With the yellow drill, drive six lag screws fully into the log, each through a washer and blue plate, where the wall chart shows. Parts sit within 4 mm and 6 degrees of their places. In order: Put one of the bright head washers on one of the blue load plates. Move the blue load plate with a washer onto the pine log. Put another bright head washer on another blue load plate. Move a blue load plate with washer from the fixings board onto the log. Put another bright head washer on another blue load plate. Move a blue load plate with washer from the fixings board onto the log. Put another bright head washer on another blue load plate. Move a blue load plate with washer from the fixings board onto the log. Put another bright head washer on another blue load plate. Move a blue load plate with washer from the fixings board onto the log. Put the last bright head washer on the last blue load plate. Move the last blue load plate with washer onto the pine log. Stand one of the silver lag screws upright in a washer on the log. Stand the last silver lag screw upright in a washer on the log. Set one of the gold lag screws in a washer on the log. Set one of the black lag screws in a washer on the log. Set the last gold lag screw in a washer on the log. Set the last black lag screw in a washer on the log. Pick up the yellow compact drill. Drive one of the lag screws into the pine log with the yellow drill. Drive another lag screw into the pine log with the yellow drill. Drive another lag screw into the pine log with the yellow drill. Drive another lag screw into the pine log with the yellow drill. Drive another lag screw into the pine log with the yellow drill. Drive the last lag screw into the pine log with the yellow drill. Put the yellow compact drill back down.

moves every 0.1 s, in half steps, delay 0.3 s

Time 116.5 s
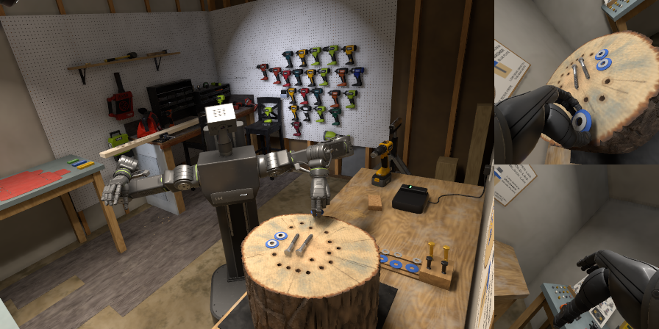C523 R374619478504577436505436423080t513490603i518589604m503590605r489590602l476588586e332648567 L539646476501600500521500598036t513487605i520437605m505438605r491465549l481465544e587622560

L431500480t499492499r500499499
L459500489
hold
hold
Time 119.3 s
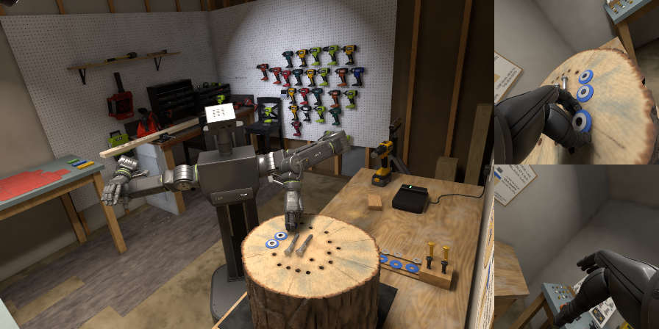C523 R374619478504577436505436423080t513490603i518589604m503590605r489590602l476588586e332648567 L517651469500600500516500599037t512487605i520437605m505437605r491464548l481465544e578610543

hold
Lm500497500
Lm500499500
hold
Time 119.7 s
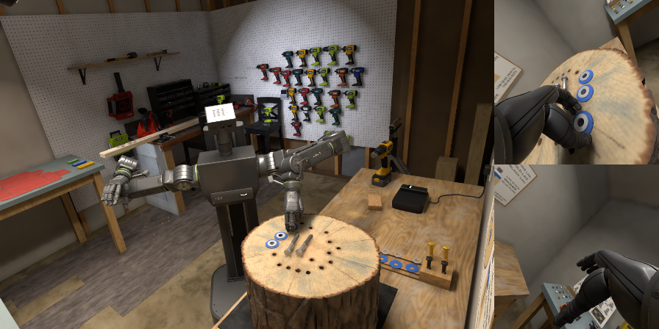C523 R374619478504577436505436423080t513490603i518589604m503590605r489590602l476588586e332648567 L517651469500600500516500599043t512489605i520434605m505434605r491464548l481465544e578610543

hold
L502478502t500498500r500502508l501502506
L506456504t501491499i500504500m500504499r500502507
L530440508t502480497i499509499m500509498r500501504l501501503
L559438514500502500500t502470492i499515497m500515496r500500498l500500498
L595458518500504500500t499500500i500501500m500500501r500500501l500500501e535536550
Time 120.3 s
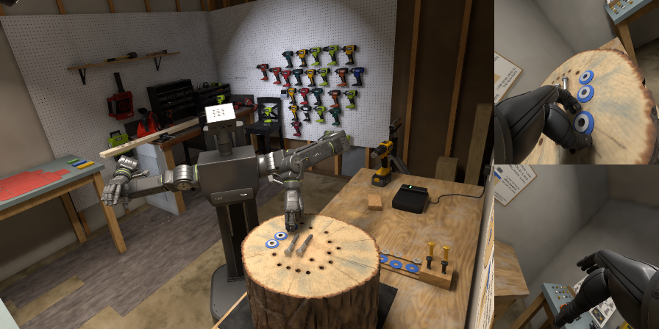C523 R374619478504577436505436423080t513490603i518589604m503590605r489590602l476588586e332648567 L518649469500600500516500599042t512488605i520434605m505433605r492466553l482467548e577609544

L619482523500506500500t499513502i501494501m500495502
L635504524500506500500r500500502l500500501
L641510527500506498500r500500501l500500501
L641512527500506498500i500499500
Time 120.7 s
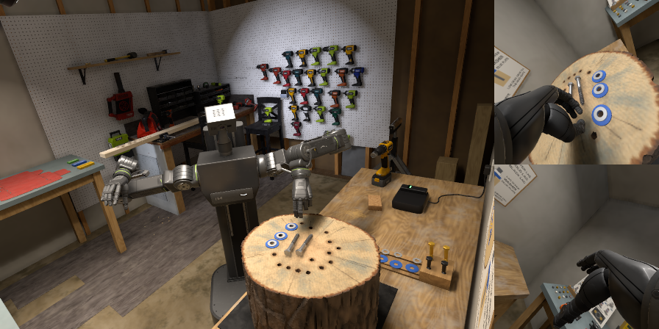C523 R374619478504577436505436424080t513490603i518589604m503590605r489590602l476588586e332648567 L530641471499600500518500598023t513476603i520440605m505439605r492466554l482467549e582614551

L641512527500508498500
L641514527500508498500
L641514527500508498500
L641518527500506498500
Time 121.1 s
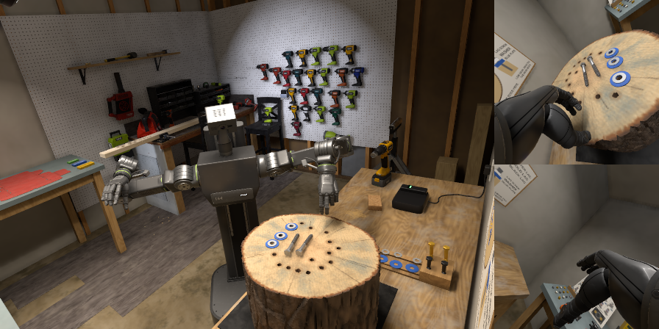C523 R374618478504577436505436424080t513490603i518589604m503590605r489590602l476588586e332648567 L553643476499600499522501598036t513485604i520436605m505436605r492466555l482467550e588625563

L641522527502506498500
L637532524502506498500
L633546524500506498500
L623564524500506498500
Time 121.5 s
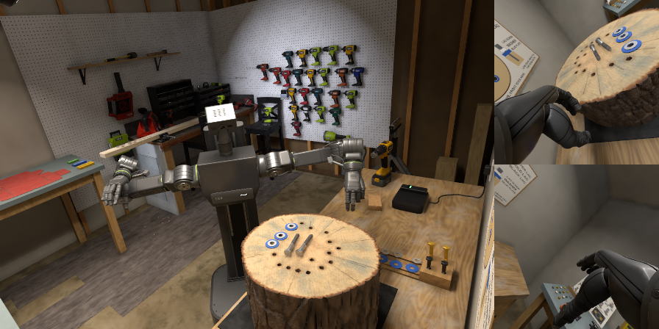C523 R374618478504577436505436424080t513490603i518589604m503590605r489590602l476588586e332648567 L574645480499600499526501597037t513486604i520436605m505436605r492466555l482467550e589631569

L613582521
L599598520500504498500
L585612515
L569622514500504498500
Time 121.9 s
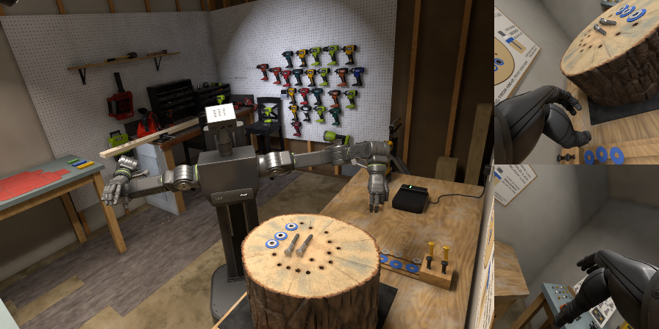C523 R374618478504577436505436424080t513490603i518589604m503590605r489590602l476588586e332648567 L595653484499600500529501596037t513486604i520436605m505436605r492466555l482467550e590636572

L559628512
L553632511
L549632511500502498500
L545624511
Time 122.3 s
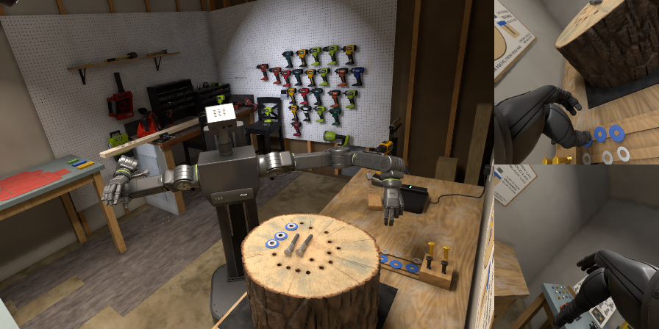C523 R374618478504577436505436423080t513490603i518589604m503590605r489590602l476588586e332648567 L610675487499600500532500595037t513486604i520436605m505436605r492466555l482467550e590641574

L542614509
L536592508
L528570506
L518540505
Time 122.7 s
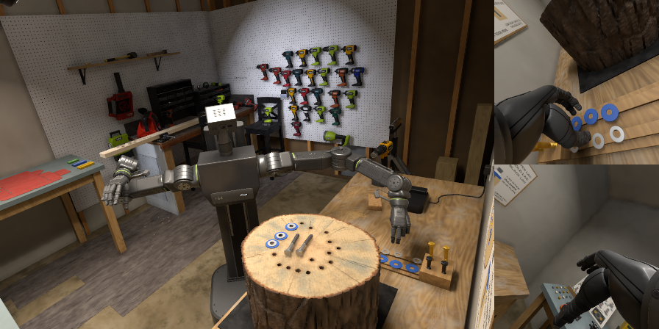C523 R374618478504577436505436423080t513490603i518589604m503590605r489590602l476588586e332648567 L618696488499600500533500594037t513486604i520436605m505436605r492466555l482467550e590639571

L508520502
hold
hold
hold
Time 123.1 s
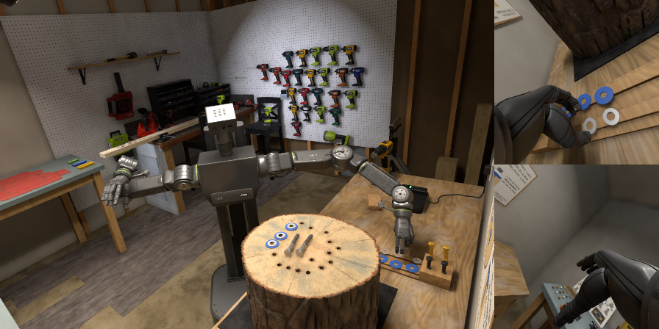C523 R374618478504577436505436423080t513490603i518589604m503590605r489590602l476588586e332648567 L622705489500600500533500594037t513486604i520436605m505436605r492466555l482467550e590638566

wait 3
L496496502
hold
hold
L498498502
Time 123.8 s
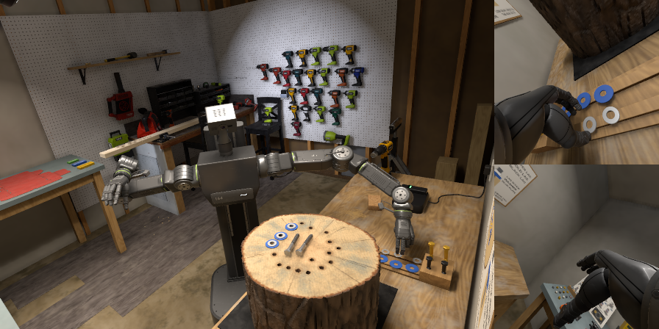C523 R374618478504577436505436423080t513490603i518589604m503590605r489590602l476588586e332648567 L622705489500600500533500594037t513486604i520436605m505436605r492466555l482467550e590638565

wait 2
L500510502
L500522500
L498530500
L498530500500502500500
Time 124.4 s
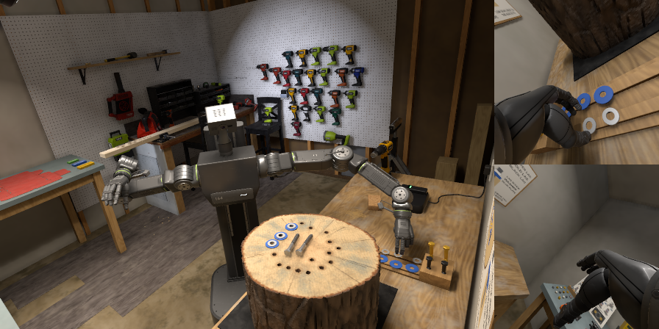C523 R374618478504577436505436423080t513490603i518589604m503590605r489590602l476588586e332648567 L621705489500600500533500594037t513486604i520436605m505436605r492466555l482467550e590638566

L498526502
L500522502
L498514500
hold
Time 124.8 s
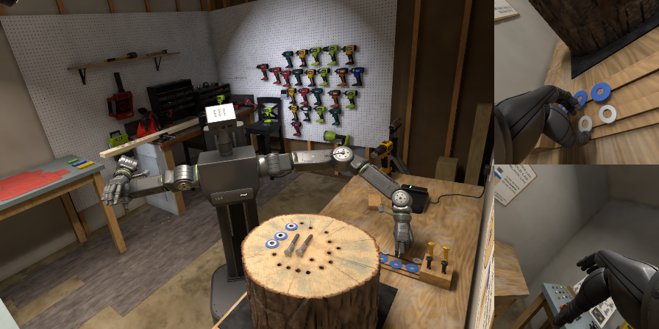C523 R374618478504577436505436423080t513490603i518589604m503590605r489590602l476588586e332648567 L621710489500600500533500594037t513486604i520436605m505436605r492466555l482467550e589638563

hold
L500498502
hold
hold
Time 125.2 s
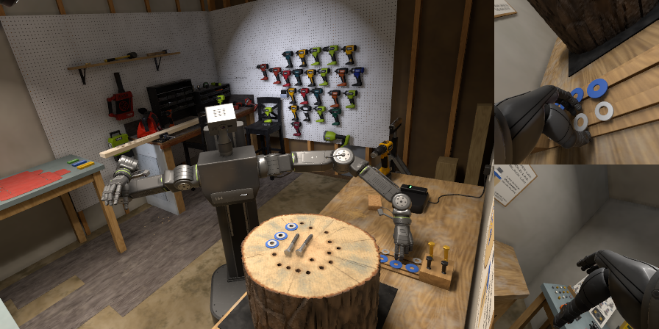C523 R374618478504577436505436423080t513490603i518589604m503590605r489590602l476588586e332648567 L621713489500600500534500594037t513486604i520436605m505436605r492466555l482467550e589638561

hold
Lt500497500i500502500m500503500
Lt500495500i500505500m500505500
hold
Lt500496500i500504500m500505500
Lt500496500i500504500m500505500
Li500504500m500505500
Lt500502500i500504500m501500500
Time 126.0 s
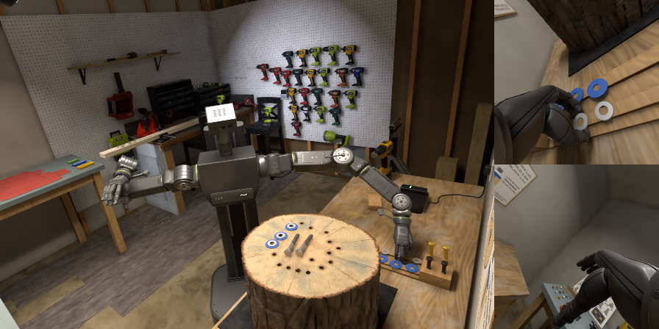C523 R374618478504577436505436423080t513490603i518589604m503590605r489590602l476588586e332648567 L621713489500600500534500594028t513481604i520440605m505441605r492466555l482467550e589638561

Li500505500
Lt500497500i499500500m500502499
Lt500492499i499502500m499505499r500500499l500500499
Lt500494499i499500499m499504499r500500497l501500498
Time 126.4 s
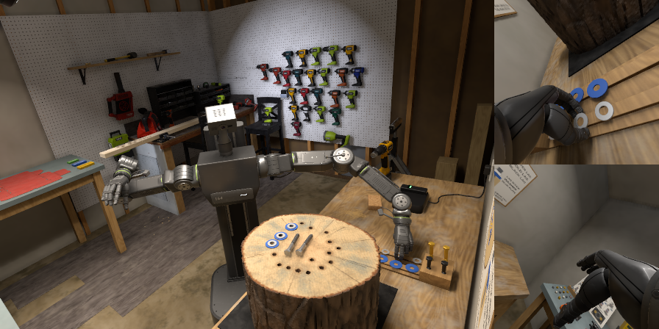C523 R374618478504577436505436423080t513490603i518589604m503590605r489590602l476588586e332648567 L621713489500600500534500594025t513481604i520444605m505443606r492466555l482467550e589638561

Lt500495499i500503499m500504499
Ll501500498
Lt500495499r500500498l500500498
hold
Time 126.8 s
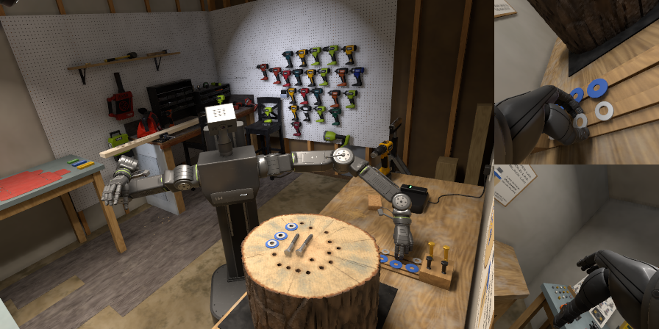C523 R374618478504577436505436423080t513490603i518589604m503590605r489590602l476588586e332648567 L621713489500600500534500594023t513480604i519445605m505444606r492466554l482467549e589638561

Lm500505498r500499498
Ll500499499
L496488502t500494499
L490470501r500499499l500499499
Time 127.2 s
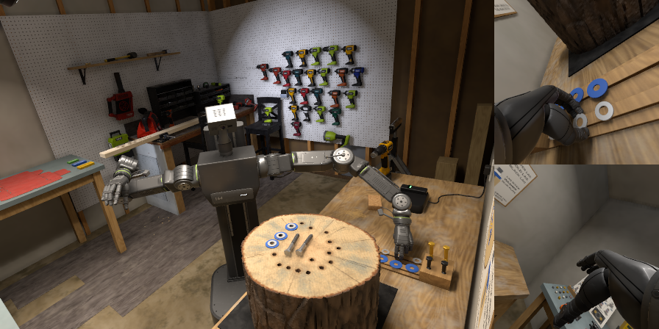C523 R374618478504577436505436423080t513490603i518589604m503590605r489590602l476588586e332648567 L621713489500600500534500594023t513480604i520445605m505444606r492466551l482467546e589638561

L472462498
L442470494l500500499
L421484489t500493499r500500499
L413494487t500492499
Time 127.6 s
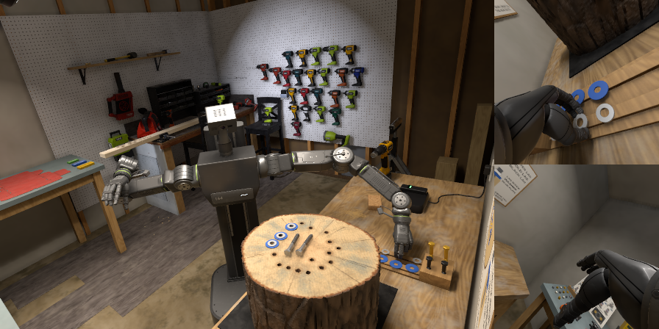C523 R374618478504577436505436423080t513490603i518589604m503590605r489590602l476588586e332648567 L620709489500600500533500594022t513480604i520446605m506444605r492465550l482466545e589638564

L427504487498500500500r500500499
L450516493l500499499
L472518498i499503499
L488514501
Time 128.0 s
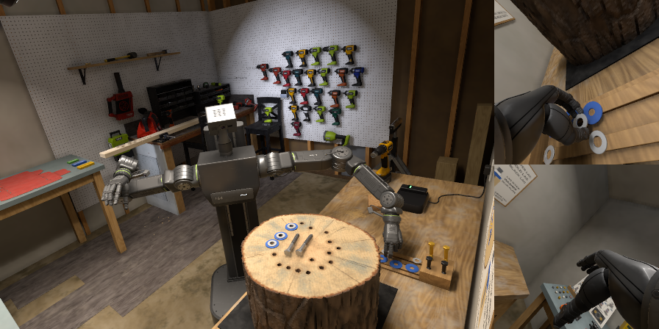C523 R374618478504577436505436423080t513490603i518589604m503590605r489590602l476588586e332648567 L607708486500600500533499594022t513480605i520446605m506444605r492465549l482466545e590641572

hold
hold
hold
hold
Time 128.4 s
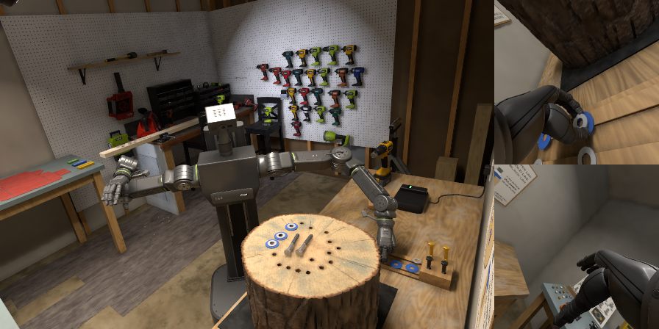C523 R374618478504577436505436423080t513490603i518589604m503590605r489590602l476588586e332648567 L604711486500600500533500594022t513480605i519446605m506444605r492465549l482465544e590641572

hold
Lt500496499i500501500m500502500
Lt500499500i500500501m500500501
Lt500501500i500499500m500499500
Lt500502500i500498500m500498500
Lt500502500m500497500
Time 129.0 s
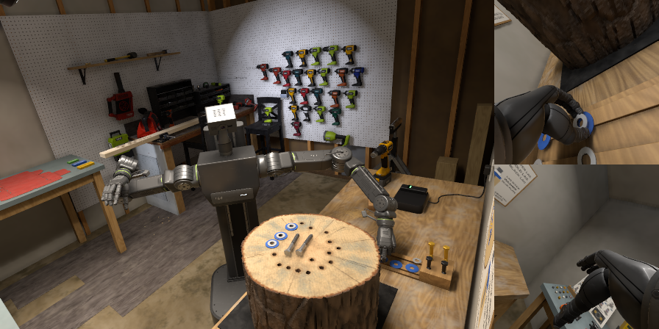C523 R374619478504577436505436423080t513490603i518589604m503590605r489590602l476588586e332648567 L604711486500600500533500594023t513480605i520445605m506444605r492465549l482465544e590641572

Lt500503500i500497500m500496500
Lt500507500i500489500m500489500r500500502l500500501
Lt500510500i500482500m500483500r500500503l501502503
hold
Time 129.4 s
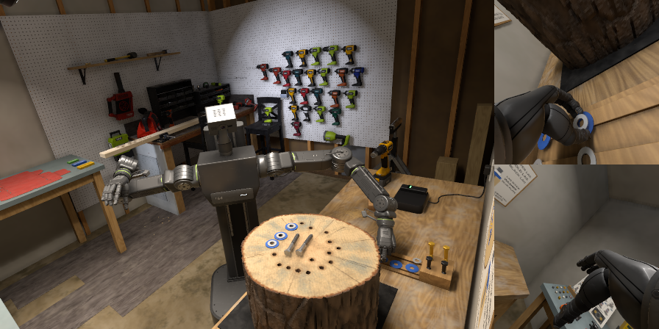C523 R374619478504577436505436423080t513490603i518589604m503590605r489590602l476588586e332648567 L604711486500600500533500594027t512483605i520444605m506442605r492465549l482465544e590641572

Li500493500m500494500r500500503l500501502
Li501500500m500501500l500500501
Li500502500l500500501
L500500502r500500502l500500501
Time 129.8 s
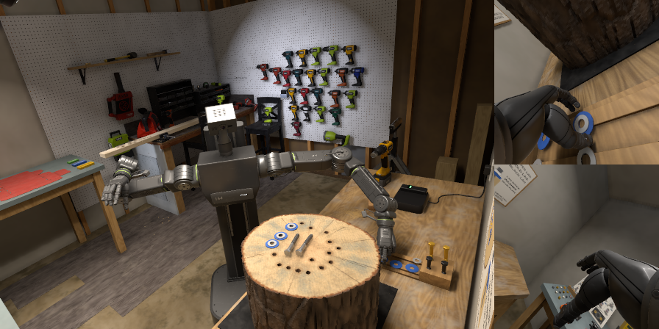C523 R374618478504577436505436423080t513490603i518589604m503590605r489590602l476588586e332648567 L604711486500600500533500594053t512493605i520427605m506426605r492465552l482467547e590641572

L500504500l500500501
L500508498l500500501
L500508496r500501501l500500501
L500508498l500500501
Ll500500501
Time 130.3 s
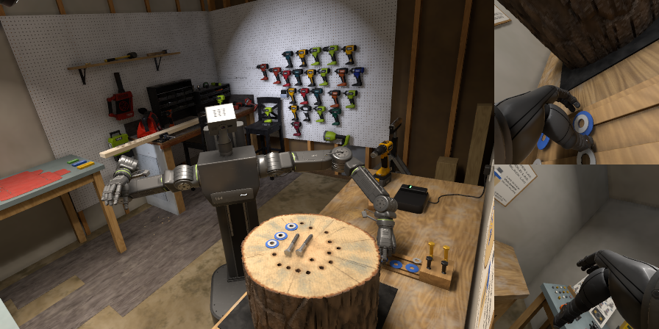C523 R374618478504577436505436423080t513490603i518589604m503590605r489590602l476588586e332648567 L604712485500600500533500594052t512493605i520429605m506429605r492465554l482467548e590641571

hold
Ll501500501
hold
hold
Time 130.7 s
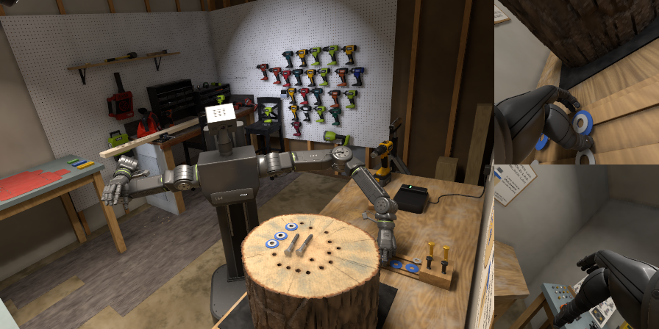C523 R374618478504577436505436423080t513490603i518589604m503590605r489590602l476588586e332648567 L604713485500600500533500594052t512493605i520429605m506429605r492466555l482467550e590640570

Lt500496500i500505500m500505500
hold
Li500505500m500505500
Lt500496500i500505500m500505500
Li500505500m500505500
Lt500496500i500505500m500505500
Lt500501500i501500500m500505500
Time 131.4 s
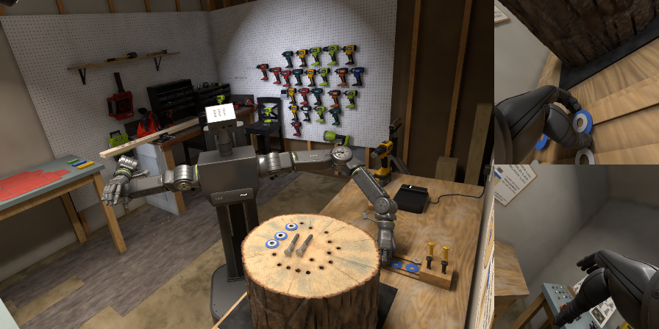C523 R374618478504577436505436423080t513490603i518589604m503590605r489590602l476588586e332648567 L604713485500600500533500594043t512490605i520434605m506434605r492466555l482467550e590640570

Lt500498500i500501500m500501500
Lt501493499i500502500m500502499r500500499l500500499
Lt501490499i499504500m500502499r500500497l500500498
Lm500504499
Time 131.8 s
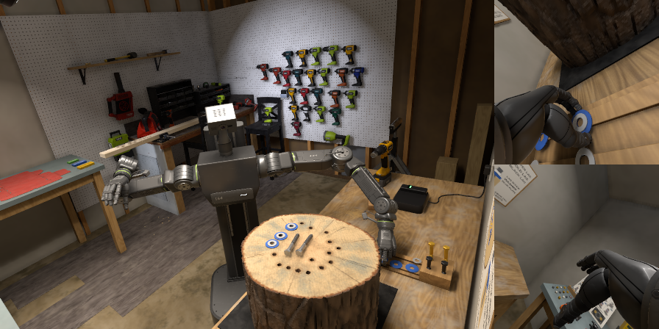C523 R374618478504577436505436423080t513490603i518589604m503590605r489590602l476588586e332648567 L604713485500600500533500594039t512489605i520437605m506438606r492466555l482467550e590640570

Li499506499m500505499l500500498
Lt500492499r500500498l500500498
Lr500500498
Li500505499r500500498l500500498
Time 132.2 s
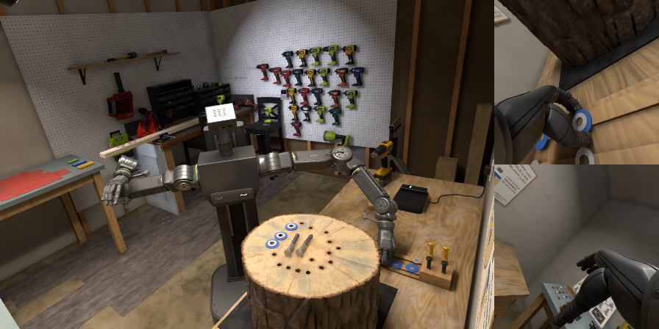C523 R374618478504577436505436423080t513490603i518589604m503590605r489590602l476588586e332648567 L604713485500600500533500594037t513487605i520437606m506438605r492466553l482467548e590640570

hold
L500494502i500504499r500499498l500499498
L498476500
L498452500
L492422498
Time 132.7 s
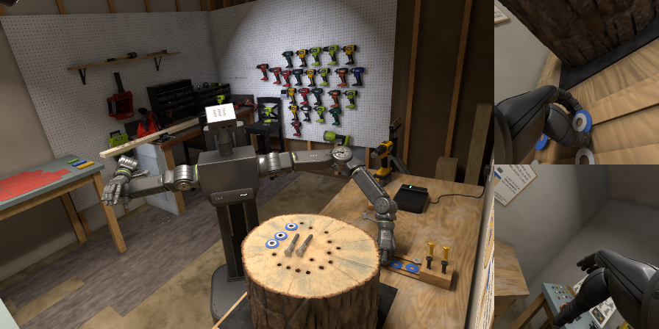C523 R374618478504577436505436423080t513490603i518589604m503590605r489590602l476588586e332648567 L604713485500600500533500594036t513487605i520438605m506438605r492466550l482467545e590640570

L486398497
L474380492
L467370488500502500500
L461366484
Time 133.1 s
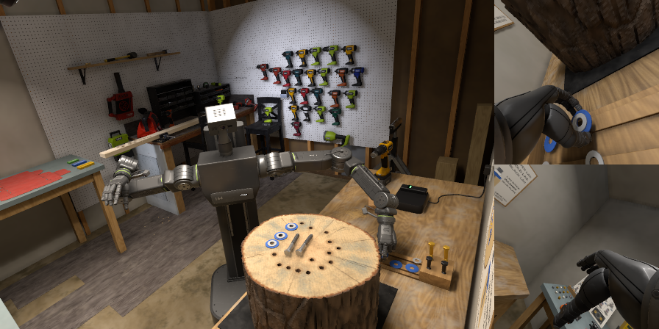C523 R374618478504577436505436423080t513490603i518589604m503590605r489590602l476588586e332648567 L603704485500600500534500594036t513487605i520438605m506438605r492465549l482466544e590641573

L457364481
L455364481
L453366483500502500500
L447368481
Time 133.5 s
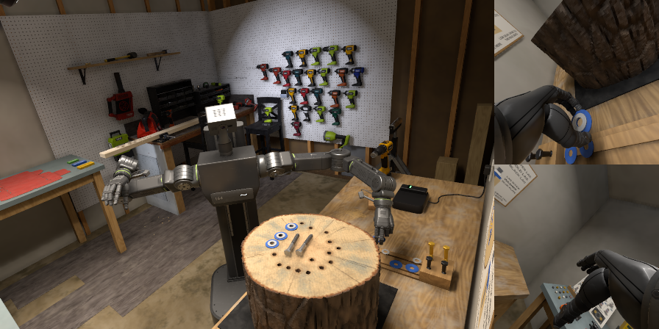C523 R374618478504577436505436423080t513490603i518589604m503590605r489590602l476588586e332648567 L598684482500600499534500594036t513487605i520438605m506438605r492465549l482466544e590643575

L439372476500504500500
L426384469
L412398463500504502500
L397422456500504502500e481428453
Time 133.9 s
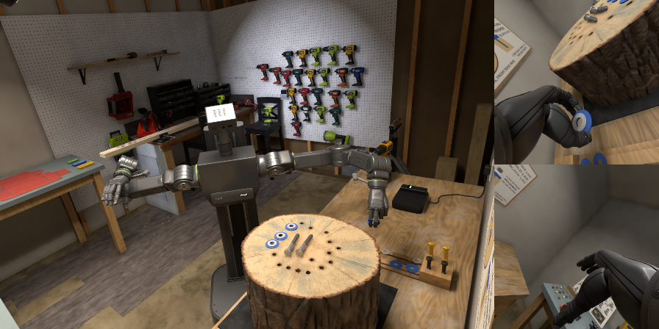C523 R374618478504577436505436423080t513490603i518589604m503590605r489590602l476588586e332648567 L589659478501600500535500594036t513487605i520438605m506438605r492465549l482466544e590633570

L385446451500504500500e477434449
L377474448500504500500
L373494446500506500500
L379508449
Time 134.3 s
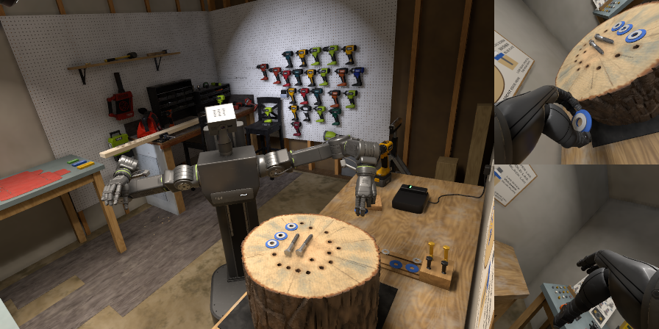C523 R374618478504577436505436423080t513490603i518589604m503590605r489590602l476588586e332648567 L573644470500600500537500593036t513487605i520438605m506438605r492465549l482466544e587621562

L389516453498504502500
L410516462498504502500
L434514472
L461508484
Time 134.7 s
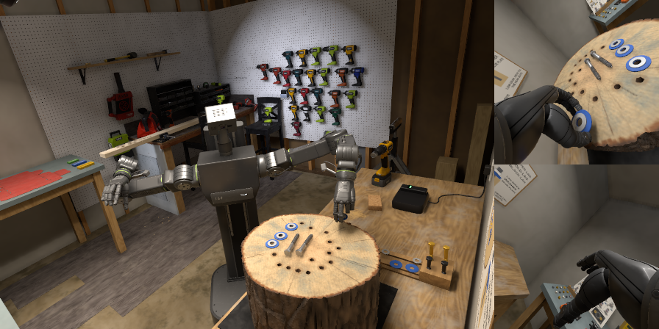C523 R374619478504577436505436423080t513490603i518589604m503590605r489590602l476588586e332648567 L553644461501600501539499592036t513487605i520438605m506438605r492465549l482466544e582612552

L480504493
hold
hold
hold
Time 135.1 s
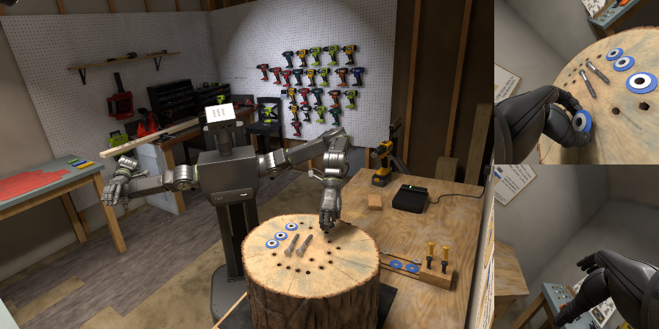C523 R374619478504577436505436423080t513490603i518589604m503590605r489590602l476588586e332648567 L545646457501600500541500591036t513487605i520438605m506438605r492465549l482466544e579608548

hold
hold
L502498502
L504500502
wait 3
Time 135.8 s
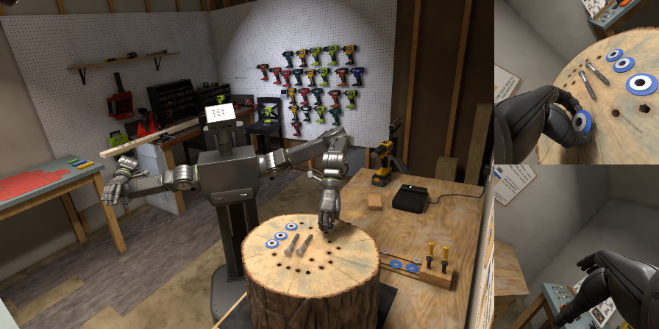C523 R374619478504577436505436423080t513490603i518589604m503590605r489590602l476588586e332648567 L544646457500600500541500591036t513487605i520438605m506438605r492465549l482466544e579609548

L500506504
L500516504
L500520502
L500520502
L498516502
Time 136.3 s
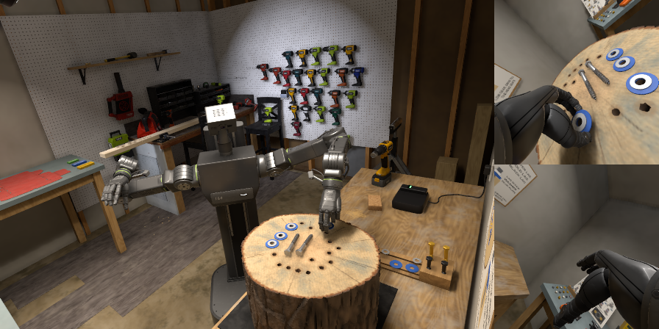C523 R374619478504577436505436423080t513490603i518589604m503590605r489590602l476588586e332648567 L545647457500600500541500591036t513487605i520438605m506438605r492465549l482466544e579609548

L498514502
hold
L500504502
hold
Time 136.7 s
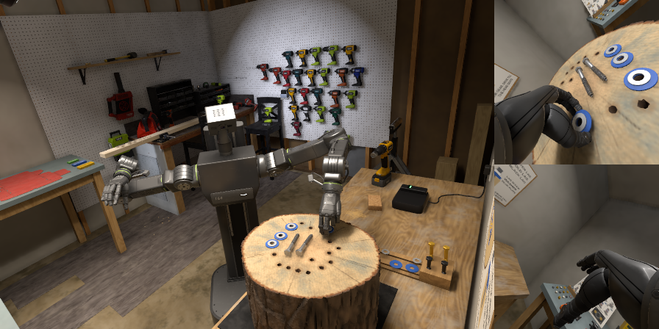C523 R374619478504577436505436423080t513490603i518589604m503590605r489590602l476588586e332648567 L544651457500600500541500591036t513487605i520438605m506438605r492465549l482466544e579610548

hold
Lt500496500i500502500m500502500
Lt501500500i500501500m500501500
Lt500501500i500499500m500499500
Lt500502500i500498500m500498500
Lt500502500i500497500m500497500
Lt500503500i500497500m500496500
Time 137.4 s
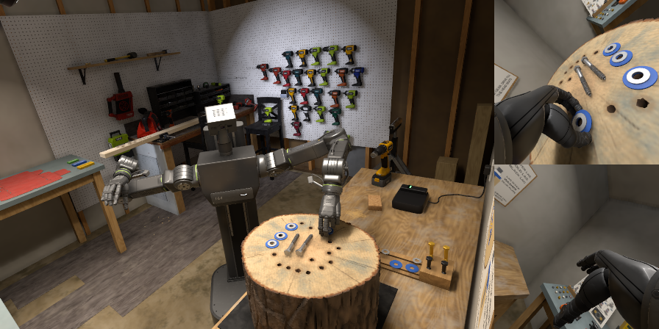C523 R374619478504577436505436423080t513490603i518589604m503590605r489590602l476588586e332648567 L544651457500600500541500591037t512488605i521438605m506438605r492465549l482466544e579610548

Lt500503500m500496500
Lt500503500i500498500
Lm500497500
Lt500501500
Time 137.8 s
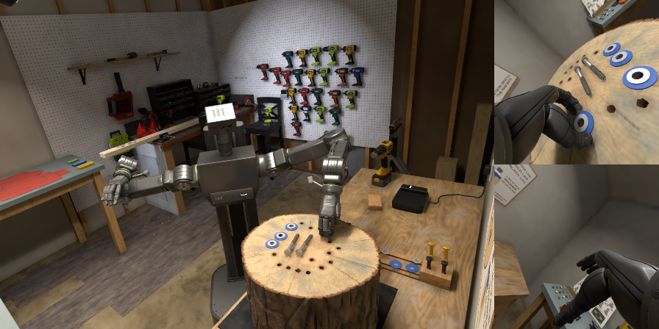C523 R374619478504577436505436423080t513490603i518589604m503590605r489590602l476588586e332648567 L544651457500600500541500591042t513490605i521435605m506436605r492465549l482466544e579610548

hold
Lt500498500i499499500r500501507l500501506
Lt500497500i499500500m500501500r500501506
Lt500492499i499503500m500504499r500500504l500501504
Lt501488499i500505500m499506499r500500498l500500498
Lt500499500i500499500m500499500r500500501l500500501
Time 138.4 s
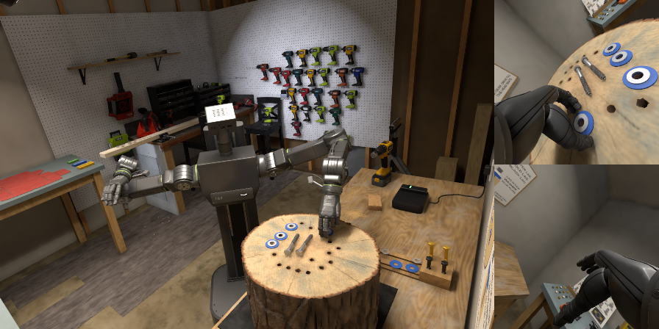C523 R374619478504577436505436423080t513490603i518589604m503590605r489590602l476588586e332648567 L544651457500600500541500591047t513492605i520433605m506432605r492466552l482467547e579610548

L500496502t500499500i500501500m500501501
L502480502t500497500i500502500l501500502
L504460504t500491499i500505500m500505500r499500498l501500498
L523444515t500501500i500501500m500501500r499500500l501500500
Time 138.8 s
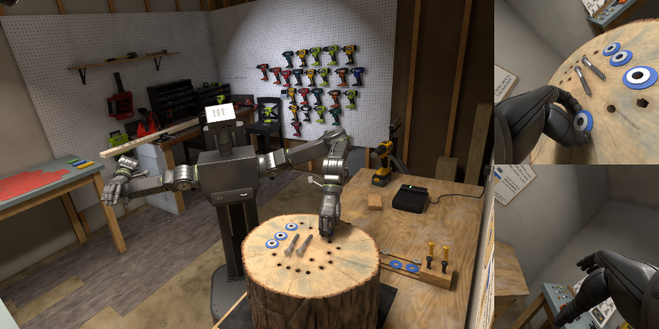C523 R374619478504577436505436423080t513490603i518589604m503590605r489590602l476588586e332648567 L544651457500600500541500591037t513485604i520435605m505435605r492466554l482467549e579610548

L544440529500498500500t500503500i500499500m500499500
L575460545m500498500l500500501
L599486554500496500500r500500501
L612508561
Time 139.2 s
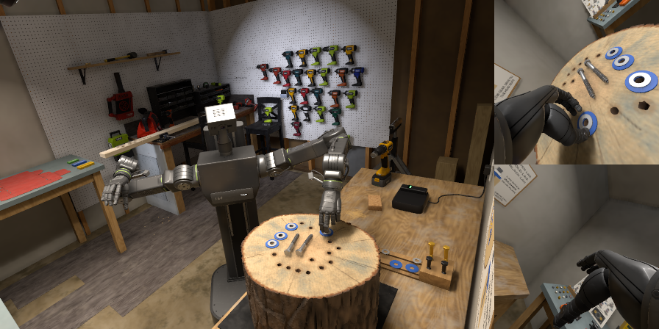C523 R374619478504577436505436423080t513490603i518589604m503590605r489590602l476588586e332648567 L546645458500600500541500591031t513482604i520438605m505437605r491466554l482467549e580609550

L618520565500496500500
L616530565
L614540565502496500500
L608552563
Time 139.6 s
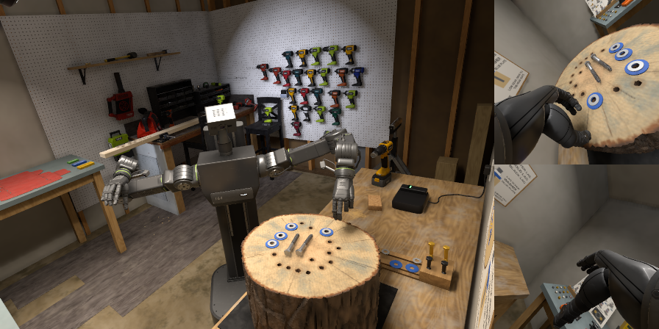C523 R374618478504577436505436424080t513490603i518589604m503590605r489590602l476588586e332648567 L562643467500600499539501592036t513485604i520436605m505436605r491466556l482467550e586617560

L603566558502496498500
L595582554
L587594549502496498500
L576604543
